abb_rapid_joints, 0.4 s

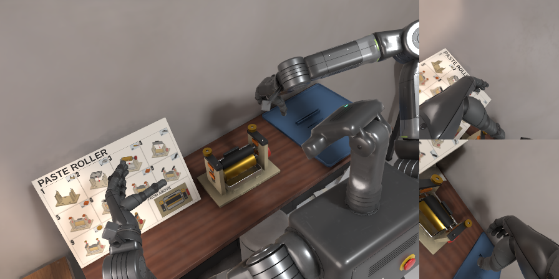R joints 150 26 -114 109 95 -75 59, 459 -98 256, 6 -30 -95, 98 22 -1, 60, tips 15 9 125, 21 84 126, 4 84 126, -13 85 122, -27 87 109. L joints 37 37 54 129 87 -92 86, 354 367 361, 47 -88 7, -88 -47 -3, 96, tips 15 12 123, 21 -106 124, 4 -106 125, -13 -107 122, -28 -104 102. Torso joints 226. Base. Camera -253 456 1002, 66 -30 -69, -51 -85 -11
T_ROB_R: MoveAbsJ [149.8,26.5,-114.0,109.4,95.2,-75.4,58.5], vmax, fine, tool0;
T_ROB_R: g_MoveTo 59.7;
T_ROB_R: Set_thumb [14.8,9.0,124.8];
T_ROB_R: Set_index [21.2,83.6,125.7];
T_ROB_R: Set_middle [4.3,83.8,125.8];
T_ROB_R: Set_ring [-12.8,85.1,121.7];
T_ROB_R: Set_little [-27.1,86.7,109.0];
T_ROB_L: MoveAbsJ [36.8,37.4,53.6,129.0,86.6,-91.8,86.3], vmax, fine, tool0;
T_ROB_L: g_MoveTo 96.0;
T_ROB_L: Set_thumb [15.0,12.0,123.1];
T_ROB_L: Set_index [21.1,-105.6,124.2];
T_ROB_L: Set_middle [4.0,-106.2,125.3];
T_ROB_L: Set_ring [-12.6,-106.9,121.5];
T_ROB_L: Set_little [-28.2,-104.4,102.2];
Set_torso [226.4];
Set_base [0.0,0.0,0.0];

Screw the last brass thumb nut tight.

Stop;
